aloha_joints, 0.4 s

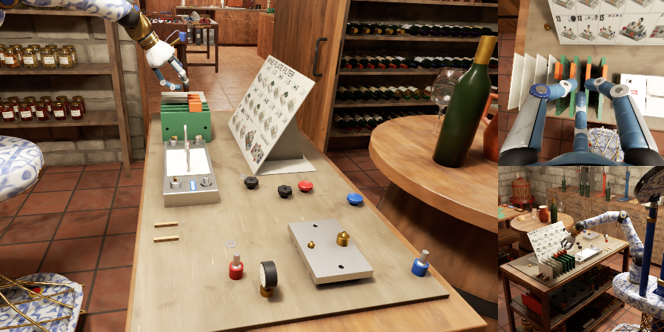R joints 29 41 70 94 112 -48 1, 646 175 205, 57 12 -81, -35 -86 -37, 14, tips 0 -15 146, 13 8 146, -13 7 146. Torso joints 483. Base. Camera 594 -962 479, 22 87 -45, 97 -23 4
[0.502, 0.707, 1.230, 1.647, 1.959, -0.836, 0.019, 0.10, 0.000, -0.015, 0.146, 0.013, 0.008, 0.146, -0.013, 0.007, 0.146, 0.483, 0.000, 0.000, 0.000]

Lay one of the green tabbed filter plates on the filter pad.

[0.035, 0.998, 1.188, 0.872, 2.086, -1.452, -0.728, 0.10, 0.000, -0.015, 0.146, 0.013, 0.008, 0.146, -0.013, 0.008, 0.146, 0.483, 0.000, 0.000, 0.000]
